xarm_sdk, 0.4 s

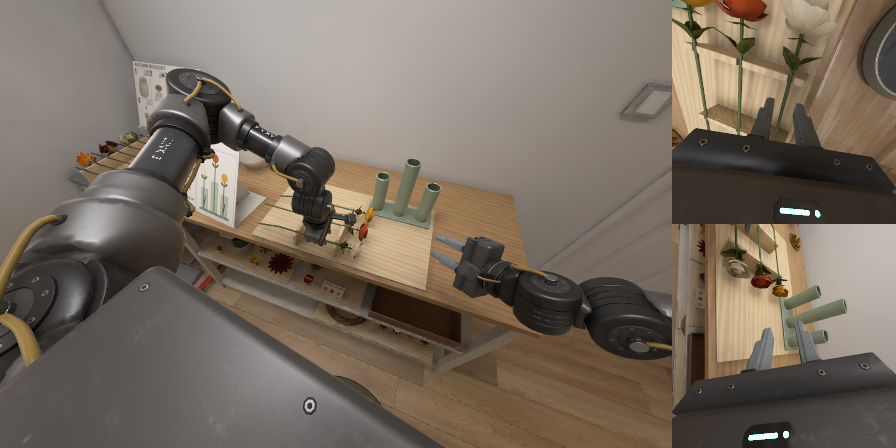R 507 -35 213, 54 72 -44, 51 14 85, 31. L 483 268 100, 29 5 -95, -95 -13 -30, 28. Camera 119 36 647, 58 31 -75, 47 -88 0
right.set_servo_cartesian([506.6, -34.8, 213.0, 117.4, -16.9, 134.7])
right.set_gripper_position(236)
left.set_servo_cartesian([482.5, 267.7, 99.9, -162.7, 0.4, -82.3])
left.set_gripper_position(213)

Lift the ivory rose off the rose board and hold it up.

right.set_servo_cartesian([513.8, -36.2, 191.4, 108.1, -26.1, 135.2])
left.set_servo_cartesian([482.3, 268.1, 100.1, -162.7, 0.4, -82.3])
